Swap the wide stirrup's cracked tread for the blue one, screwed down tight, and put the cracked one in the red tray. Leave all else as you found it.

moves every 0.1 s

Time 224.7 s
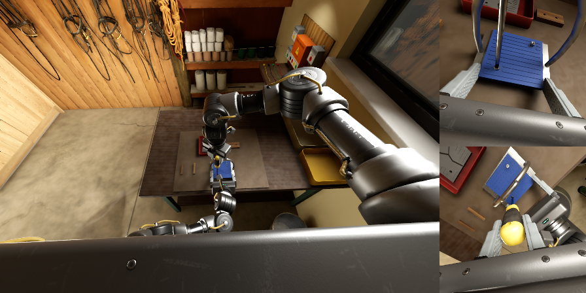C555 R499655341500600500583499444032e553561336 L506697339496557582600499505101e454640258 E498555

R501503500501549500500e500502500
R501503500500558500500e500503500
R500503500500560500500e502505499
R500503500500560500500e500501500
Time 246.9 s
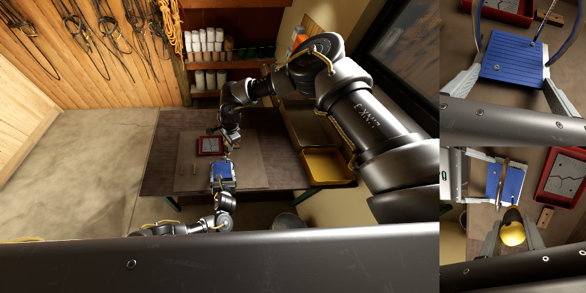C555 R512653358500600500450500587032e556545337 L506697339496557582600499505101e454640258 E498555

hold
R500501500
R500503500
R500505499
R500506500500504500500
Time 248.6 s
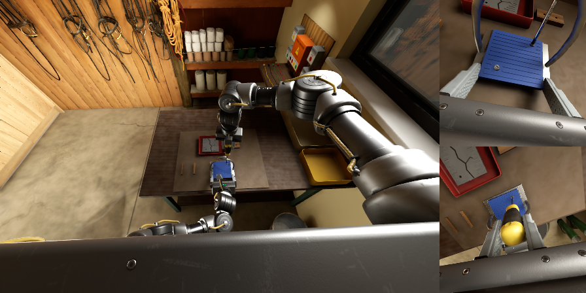C555 R512655358500600500598500479032e563563336 L506697339496557582600499505101e454640258 E498555

R500502500500559500500e500501500
R500502500500559500500e497501501
R500502500500559500500e497501501
R500502500500559500500e500500500
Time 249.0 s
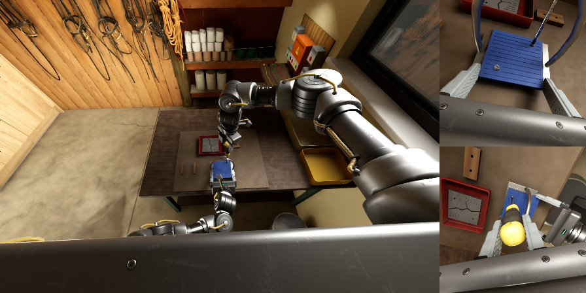C555 R512655358500600500546500411032e563562337 L506697339496557582600499505101e454640258 E498555

R500502500500559500500e500501500
R500502500500559500500e500502500
R500502500500559500500e500501500
R500502500500559500500e500502500
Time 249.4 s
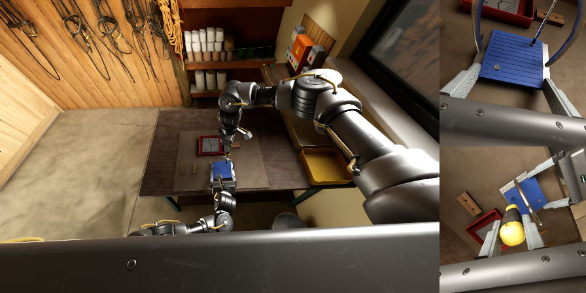C555 R512655358500600499462499407032e563562337 L506697339496557582600499505101e454640258 E498555

R500502500500559500500e500502500
R501501499500555500500
R501497499500534500500e503501500
R501493500500509500500e499489502
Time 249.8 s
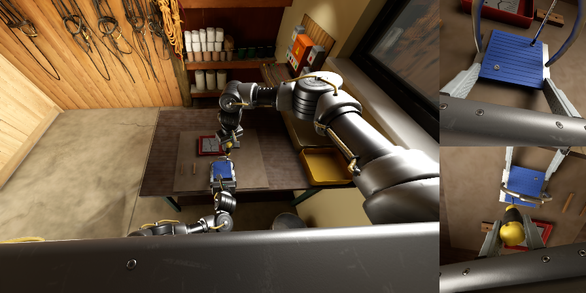C555 R512655357500600500410499456032e564563336 L506697339496557582600499505101e454640258 E498555

R500493500500479500500e495482503
R499497499500454500500e494482502
R500499500500443500500
R501499500500442500500
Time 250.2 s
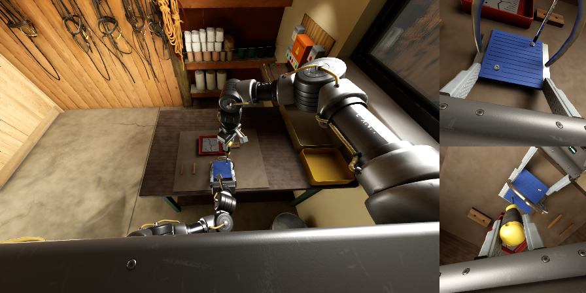C555 R512653357500600499447499415032e562556337 L506697339496557582600499505101e454640258 E498555

R501500500500443500500
R500500500500442500500
R499499501501442500500
R500499500501442500500
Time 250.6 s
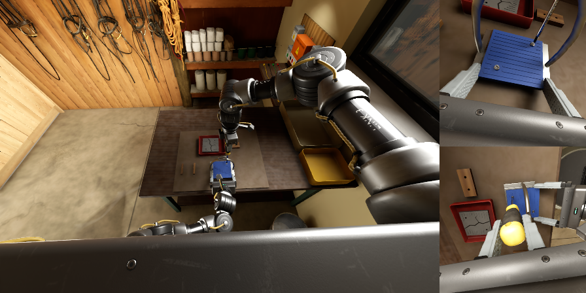C555 R512653358500600500530500405032e560551337 L506697339496557582600499505101e453640258 E498555

R500499500500441500500e492484500
R500500500500441500500
R500499500500442500500e495494499
R500499500500442500500e501501500
